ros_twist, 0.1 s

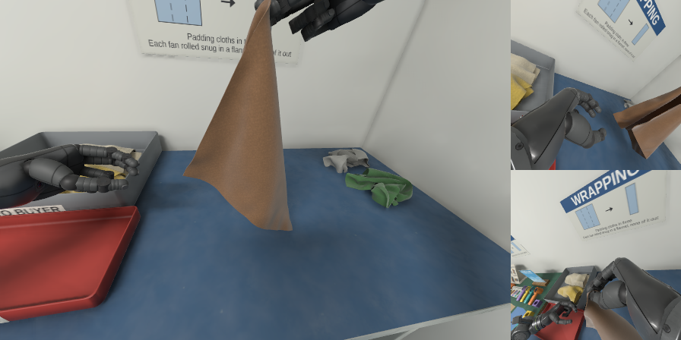R 570 -76 1171, -1 87 -50, 100 1 0, 0, tips 14 39 125, 24 47 125, 7 49 125, -10 43 56, -22 42 51. L 558 147 946, 1 -95 -30, -100 -1 -1, 30, tips 15 -24 124, 24 -70 125, 6 -69 126, -10 -40 66, -21 -39 60. Base. Head -10 12. Camera 285 -16 1131, 82 -17 -55, -16 -98 7

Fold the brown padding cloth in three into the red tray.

right_twist: {linear: {x: 0.000, y: 0.001, z: 0.003}, angular: {x: 0.00, y: 0.00, z: 0.00}}
right_gripper: {position: 0.000}
right_thumb: {thumb_x: 0.000, thumb_y: 0.000, thumb_z: 0.000}
right_index: {index_x: 0.000, index_y: 0.000, index_z: 0.000}
right_middle: {middle_x: 0.000, middle_y: 0.000, middle_z: 0.000}
right_ring: {ring_x: 0.000, ring_y: 0.000, ring_z: 0.000}
right_little: {little_x: 0.000, little_y: 0.000, little_z: 0.000}
left_twist: {linear: {x: 0.000, y: 0.000, z: 0.000}, angular: {x: -0.08, y: -0.03, z: 0.01}}
left_gripper: {position: 0.030}
left_thumb: {thumb_x: 0.000, thumb_y: 0.000, thumb_z: 0.000}
left_index: {index_x: 0.000, index_y: 0.000, index_z: 0.000}
left_middle: {middle_x: 0.000, middle_y: 0.000, middle_z: 0.000}
left_ring: {ring_x: 0.000, ring_y: 0.000, ring_z: 0.000}
left_little: {little_x: 0.000, little_y: 0.000, little_z: 0.000}
cmd_vel: {linear: {x: 0.000, y: 0.000}, angular: {z: 0.00}}
head: {pan: 0.00, tilt: 0.00}
